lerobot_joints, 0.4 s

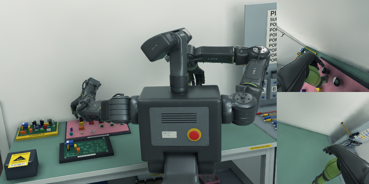R joints 113 22 -88 108 -103 99 -82, 459 -38 1053, 0 0 -100, 97 -26 0, 96, tips 15 -12 123, 21 106 124, 4 106 125, -13 107 122, -28 104 102. L joints 67 43 -41 45 20 -86 68, 587 587 862, -1 0 -100, -19 -98 0, 18, tips 15 -24 124, 15 -70 126, 6 -44 74, -10 -40 66, -21 -39 60. Torso joints 349. Base. Camera -1153 -55 1559, 94 16 -30, 15 -99 -7
{"right_j1.pos": 113.2, "right_j2.pos": 21.8, "right_j3.pos": -88.4, "right_j4.pos": 107.6, "right_j5.pos": -103.1, "right_j6.pos": 99.5, "right_j7.pos": -82.4, "right_grip.pos": 100, "right_thumb_x.pos": 14.9, "right_thumb_y.pos": -12.0, "right_thumb_z.pos": 123.1, "right_index_x.pos": 21.1, "right_index_y.pos": 105.6, "right_index_z.pos": 124.2, "right_middle_x.pos": 3.9, "right_middle_y.pos": 106.3, "right_middle_z.pos": 125.3, "right_ring_x.pos": -12.5, "right_ring_y.pos": 106.7, "right_ring_z.pos": 121.6, "right_little_x.pos": -28.2, "right_little_y.pos": 104.4, "right_little_z.pos": 102.2, "left_j1.pos": 66.7, "left_j2.pos": 43.3, "left_j3.pos": -41.2, "left_j4.pos": 45.0, "left_j5.pos": 20.4, "left_j6.pos": -86.3, "left_j7.pos": 68.5, "left_grip.pos": 19, "left_thumb_x.pos": 14.7, "left_thumb_y.pos": -23.9, "left_thumb_z.pos": 124.4, "left_index_x.pos": 15.5, "left_index_y.pos": -70.3, "left_index_z.pos": 125.8, "left_middle_x.pos": 6.2, "left_middle_y.pos": -43.6, "left_middle_z.pos": 74.3, "left_ring_x.pos": -9.6, "left_ring_y.pos": -40.0, "left_ring_z.pos": 65.8, "left_little_x.pos": -21.0, "left_little_y.pos": -39.3, "left_little_z.pos": 59.7, "t1.pos": 348.5, "forward.pos": 0.0, "left.pos": 0.0, "turn_left.pos": 0.0}

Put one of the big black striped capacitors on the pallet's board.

{"right_j1.pos": 113.2, "right_j2.pos": 21.8, "right_j3.pos": -88.4, "right_j4.pos": 107.6, "right_j5.pos": -103.1, "right_j6.pos": 99.5, "right_j7.pos": -82.4, "right_grip.pos": 100, "right_thumb_x.pos": 14.9, "right_thumb_y.pos": -12.0, "right_thumb_z.pos": 123.1, "right_index_x.pos": 21.1, "right_index_y.pos": 105.6, "right_index_z.pos": 124.3, "right_middle_x.pos": 3.9, "right_middle_y.pos": 106.3, "right_middle_z.pos": 125.3, "right_ring_x.pos": -12.6, "right_ring_y.pos": 106.7, "right_ring_z.pos": 121.6, "right_little_x.pos": -28.2, "right_little_y.pos": 104.3, "right_little_z.pos": 102.2, "left_j1.pos": 66.7, "left_j2.pos": 43.2, "left_j3.pos": -41.2, "left_j4.pos": 45.0, "left_j5.pos": 20.4, "left_j6.pos": -86.3, "left_j7.pos": 68.4, "left_grip.pos": 6, "left_thumb_x.pos": 14.8, "left_thumb_y.pos": -31.4, "left_thumb_z.pos": 124.4, "left_index_x.pos": 15.8, "left_index_y.pos": -59.2, "left_index_z.pos": 125.9, "left_middle_x.pos": 6.2, "left_middle_y.pos": -43.6, "left_middle_z.pos": 74.0, "left_ring_x.pos": -9.6, "left_ring_y.pos": -40.5, "left_ring_z.pos": 65.6, "left_little_x.pos": -20.8, "left_little_y.pos": -39.3, "left_little_z.pos": 59.8, "t1.pos": 348.5, "forward.pos": -0.1, "left.pos": 0.1, "turn_left.pos": 0.0}
